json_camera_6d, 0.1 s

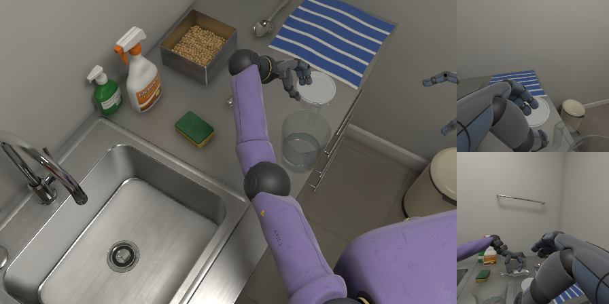R 424 -93 924, -75 27 60, -29 -95 7, 83, tips 17 -11 104, 26 92 107, 7 92 107. L 183 -162 1161, 53 63 57, -43 78 -45, 38, tips 17 -14 105, 26 -67 107, 7 -67 107. Camera 1998, 0 -49 -87
{"right": {"position": [0.424, -0.093, 0.924], "rotation": [-0.594, 0.124, -0.795, -0.292, -0.954, 0.069], "gripper": 0.083, "thumb": [0.017, -0.011, 0.104], "index": [0.026, 0.092, 0.107], "middle": [0.007, 0.092, 0.107]}, "left": {"position": [0.183, -0.162, 1.161], "rotation": [0.727, 0.005, -0.686, -0.433, 0.780, -0.453], "gripper": 0.038, "thumb": [0.017, -0.014, 0.105], "index": [0.026, -0.067, 0.107], "middle": [0.007, -0.067, 0.107]}}

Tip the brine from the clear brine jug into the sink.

{"right": {"position": [0.424, -0.093, 0.924], "rotation": [-0.594, 0.125, -0.795, -0.292, -0.954, 0.068], "gripper": 0.083, "thumb": [0.017, -0.011, 0.104], "index": [0.026, 0.092, 0.107], "middle": [0.007, 0.092, 0.107]}, "left": {"position": [0.190, -0.155, 1.167], "rotation": [0.727, 0.005, -0.686, -0.432, 0.781, -0.452], "gripper": 0.030, "thumb": [0.017, -0.022, 0.104], "index": [0.026, -0.062, 0.106], "middle": [0.007, -0.064, 0.106]}}
